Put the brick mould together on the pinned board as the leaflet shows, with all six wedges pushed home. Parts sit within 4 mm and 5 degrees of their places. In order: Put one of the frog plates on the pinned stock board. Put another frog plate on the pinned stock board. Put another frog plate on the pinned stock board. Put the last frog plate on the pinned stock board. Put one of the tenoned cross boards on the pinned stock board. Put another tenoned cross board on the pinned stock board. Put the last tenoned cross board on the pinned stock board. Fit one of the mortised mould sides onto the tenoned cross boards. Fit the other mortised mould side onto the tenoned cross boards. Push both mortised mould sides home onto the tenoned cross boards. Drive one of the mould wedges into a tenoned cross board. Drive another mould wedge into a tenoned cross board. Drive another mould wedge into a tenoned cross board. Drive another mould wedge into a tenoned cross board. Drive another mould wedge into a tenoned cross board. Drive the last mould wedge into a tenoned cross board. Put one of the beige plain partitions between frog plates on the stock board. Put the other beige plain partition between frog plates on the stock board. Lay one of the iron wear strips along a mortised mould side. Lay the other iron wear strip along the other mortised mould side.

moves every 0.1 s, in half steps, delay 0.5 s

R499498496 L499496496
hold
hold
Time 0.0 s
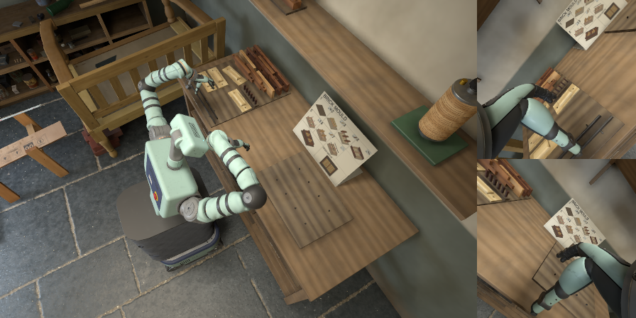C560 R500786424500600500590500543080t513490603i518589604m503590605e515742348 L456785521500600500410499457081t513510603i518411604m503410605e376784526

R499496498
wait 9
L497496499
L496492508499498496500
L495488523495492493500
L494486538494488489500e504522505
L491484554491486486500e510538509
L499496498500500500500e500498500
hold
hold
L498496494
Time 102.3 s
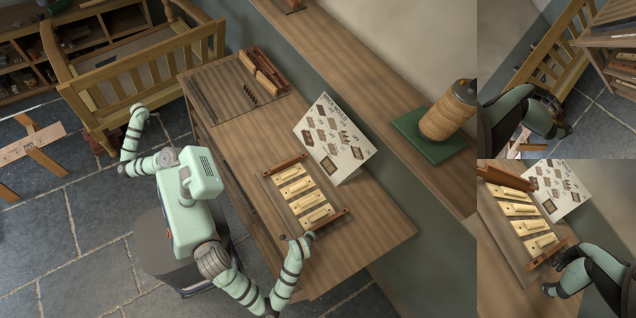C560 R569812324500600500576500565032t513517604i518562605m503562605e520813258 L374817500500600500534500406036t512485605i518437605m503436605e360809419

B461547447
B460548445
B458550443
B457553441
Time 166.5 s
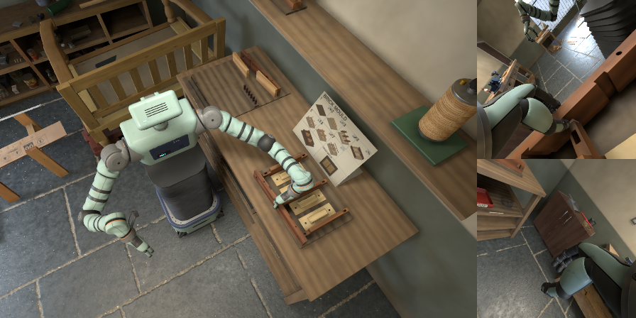C560 R403812318500600500574500433032t513517604i518562605m503562605e331813354 L552828375497600499586503552015t513476605i518449606m503448605e537798446

hold
hold
hold
hold
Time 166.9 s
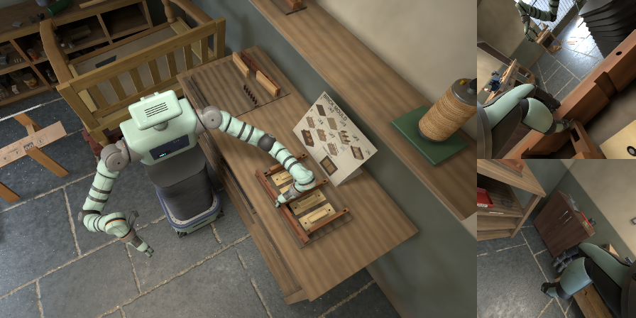C560 R403812318500600500574500433032t513517604i518562605m503562605e331813354 L554828376497600499586503552015t513476605i518449606m503448605e538797446

L497494503
L495494504
L498494505
L505494507
L510494509
L510494509
hold
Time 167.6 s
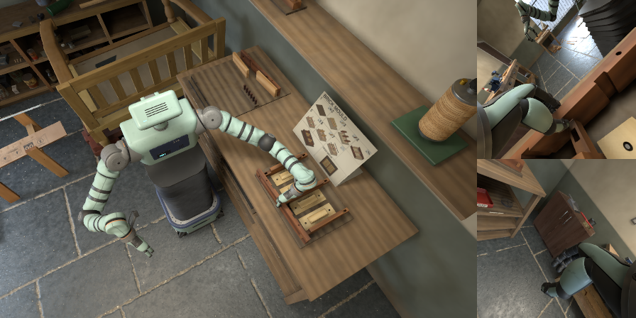C560 R403812318500600500574500433032t513517604i518562605m503562605e331813354 L555828376497600499586503552015t513476605i518449606m503448605e538797446

hold
L499494503
hold
hold
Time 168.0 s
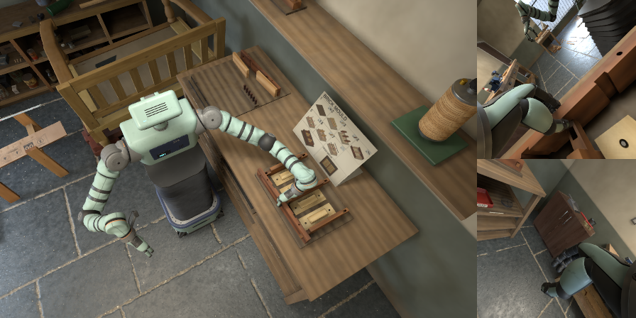C560 R403812318500600500574500433032t513517604i518562605m503562605e331813354 L556828378497600499586503552015t513476605i518449606m503448605e538797446

hold
hold
L496494501500502500500
L496494501500504500500
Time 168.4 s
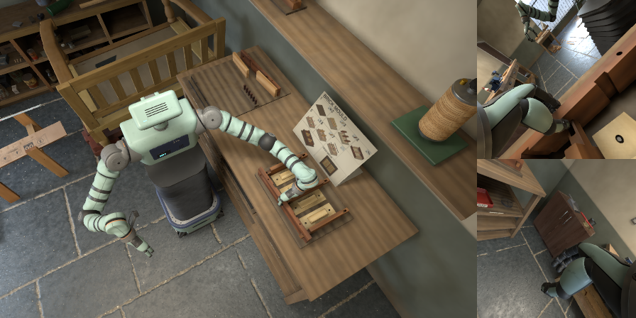C560 R403812318500600500574500433032t513517604i518562605m503562605e331813354 L557828378497600499586503552015t513476605i518449606m503448605e538797446

hold
L499494503500502500500
L499494503502504499500
L499494503502504499500
L496494501500504500500
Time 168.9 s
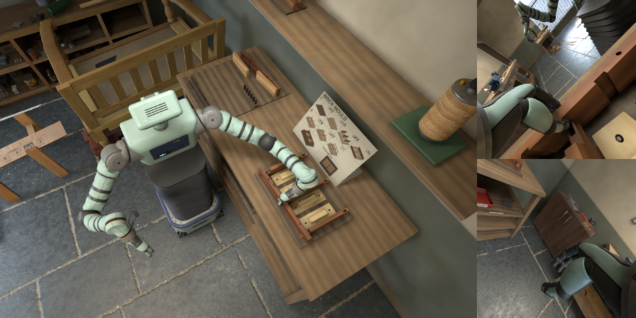C560 R403812318500600500574500433032t513517604i518562605m503562605e331813354 L557828378497600499586503550015t513476605i518449606m503448605e538796446

L496494501
L499494503499504498500
hold
L497494503500500500500t501480494m501504499
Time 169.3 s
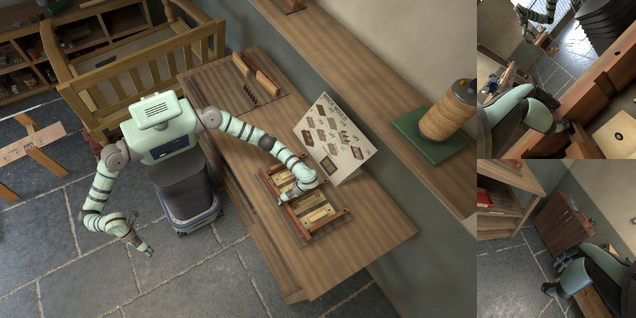C560 R403812318500600500574500433032t513517604i518562605m503562605e331813354 L557828378497600500588503548015t513476605i518449606m503448605e538796445

L496494501
hold
hold
L499496503t501485496i499512496m500503499
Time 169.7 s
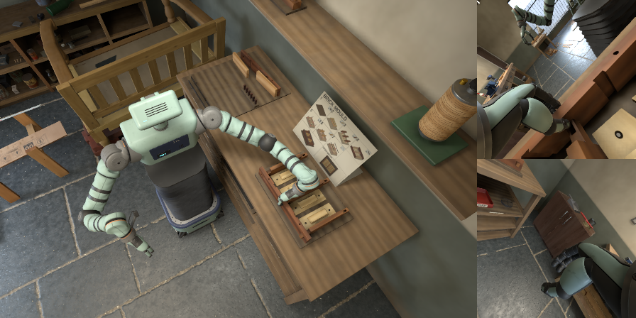C560 R403812318500600500574500433032t513517604i518562605m503562605e331813354 L557828378498600499589502546015t513476605i518449606m503448605e538795444

Lt500495499i500504499m500501500
Lt500501500i500499500m500499500
Lt500501500i500499500
Lt500502500i500498500m500498500
Lt500502500i500498500m500497500
Lt500505499i500494499m500494500
Lt500509499i500489499m500490500
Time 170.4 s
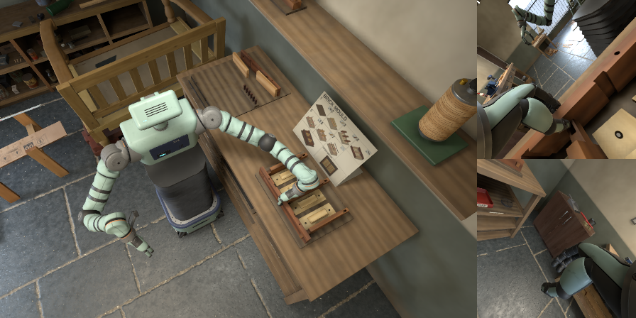C560 R403812318500600500574500433032t513517604i518562605m503562605e331813354 L557828378498600499588503547018t513478605i518448607m504448606e538795444

Lt500506499
Lt500503500
Li500498500
Lt500499500
hold
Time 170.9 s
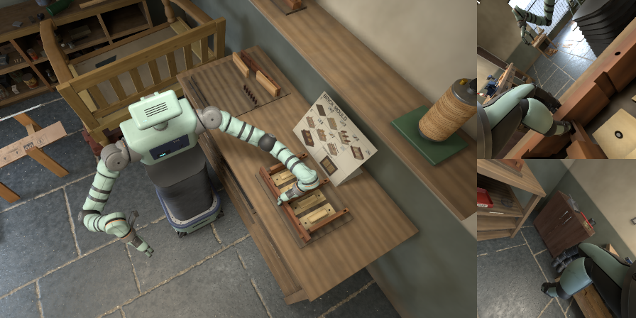C560 R403812318500600500574500433032t513517604i518562605m503562605e331813354 L557828378497600499588503547028t513483605i518442606m504442606e538795444

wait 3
L496492501
L496468501
L501444504500496500500
L514446510500478500500
L527460516500458500500
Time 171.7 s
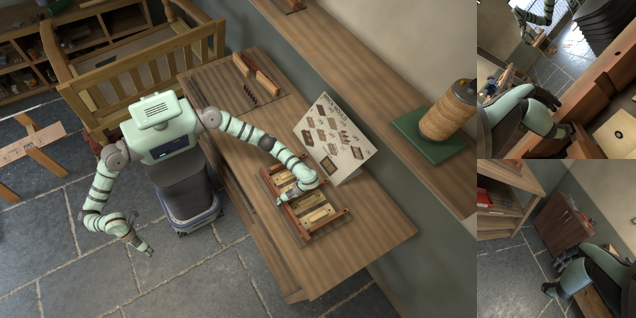C560 R403812318500600500574500433032t513517604i518562605m503562605e331813354 L557828378497600499588503547036t513485605i518436606m504436606e538795444

L535478522500448500500e506508540
L538492525500444500500
L540498524500442500500
L540498522500440500500
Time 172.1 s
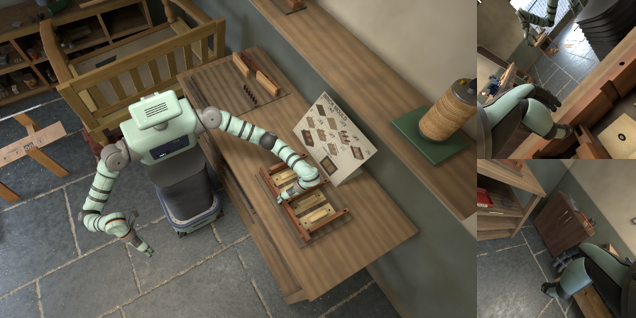C560 R403812318500600500574500433032t513517604i518562605m503562605e331813354 L558819379498600499585502553036t513485605i518436606m504436606e540791446

L540496522502440499500
L538496523502442499500
L537496521499442498500
L539496520499442498500
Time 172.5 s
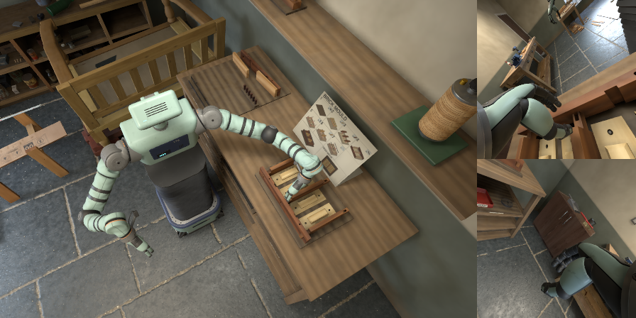C560 R403812318500600500574500433032t513517604i518562605m503562605e331813354 L567817383498600499556502583036t513485605i518436606m504436606e541793457

L538496523500442500500
L535498522500444500500
L532498518501452497500e499498515
L527498516502460499500
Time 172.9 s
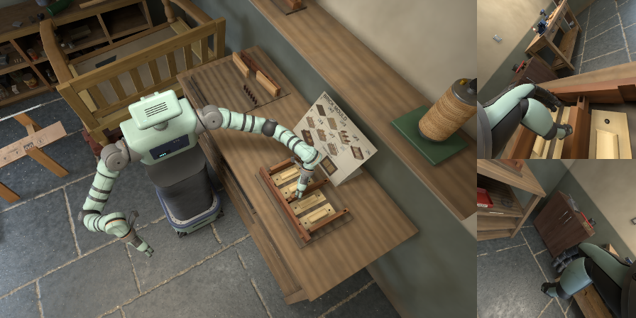C560 R403812318500600500574500433032t513517604i518562605m503562605e331813354 L576817388499600499513501599036t513485605i518436606m504436606e541793468

L521496512500468500500
L514496510499476498500
L506496506499486498500
hold
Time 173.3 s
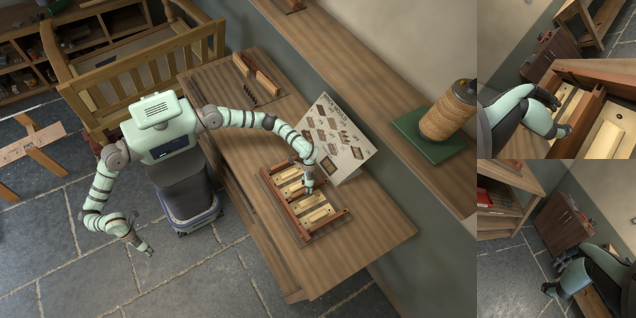C560 R403812318500600500574500433032t513517604i518562605m503562605e331813354 L584817392500600500472500596036t513485605i518436606m504436606e541792474

hold
hold
hold
hold
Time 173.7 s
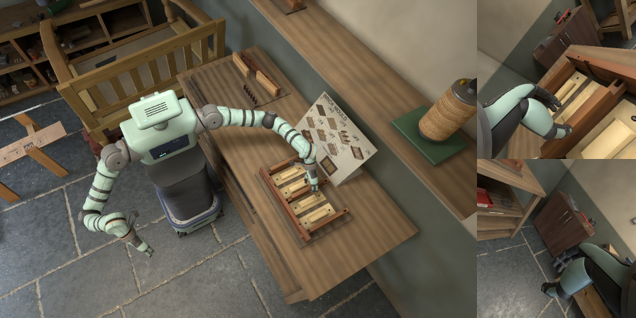C560 R403812318500600500574500433032t513517604i518562605m503562605e331813354 L588817394500600499454501589036t513485605i518436606m504436606e541791476

hold
hold
hold
L498508501503500501500
L498518501
L496512501
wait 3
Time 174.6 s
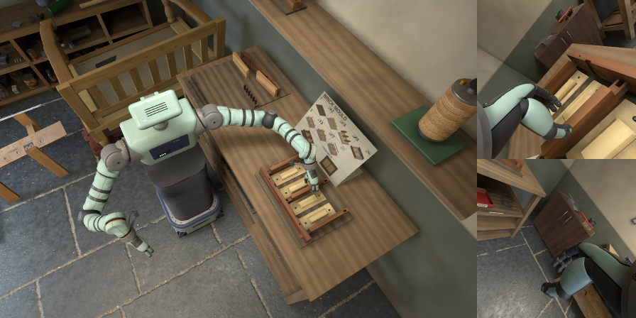C560 R403812318500600499574500433032t513517604i518562605m503562605e331813354 L588818394500600500454500589036t513485605i518436606m504436606e541791475

hold
L501514502
L501532502
L501534502
L499526503
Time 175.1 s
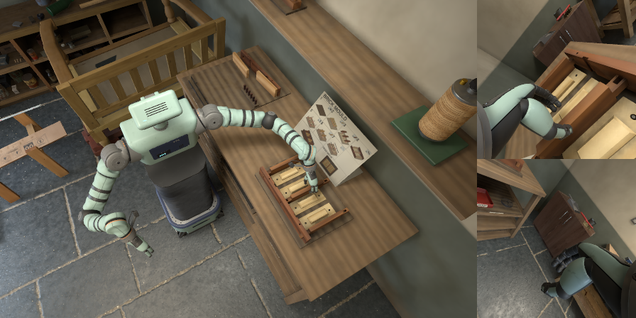C560 R403812318500600499574500433032t513517604i518562605m503562605e331813354 L588820394500600501454499589036t513485605i518436606m504436606e541792476

L497512503499502498500
hold
hold
L498496501t500497500i500504500m500504500
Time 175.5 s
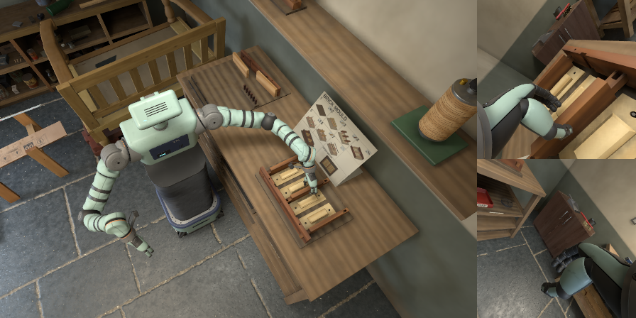C560 R403812318500600500574500433032t513517604i518562605m503562605e331813354 L589826394499600501454499589036t513485605i518436606m504436606e540795475

Lt500495500i500506500m500506500
Lt500495500i500506500
Lt500495500i500507500m500506500
Lt500496500i500507500m500506500
Lt500495500i500507500m500506500
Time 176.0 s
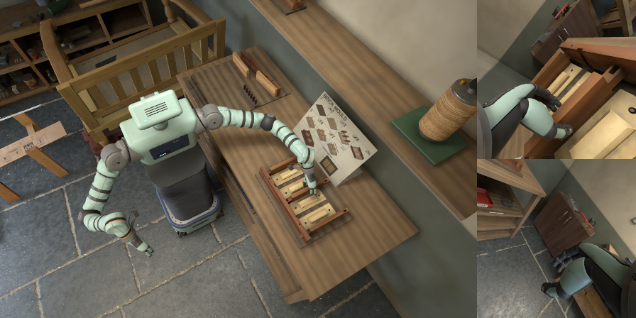C560 R403812318500600499574500433032t513517604i518562605m503562605e331813354 L588828394500600500455500589036t513485605i518436606m504436606e540796476

Lt500495500i500507500m500506500
Lt500495500i500502500m500506500
Lt500498499i500504499m500501499
Lt500493498i500506498m500502498
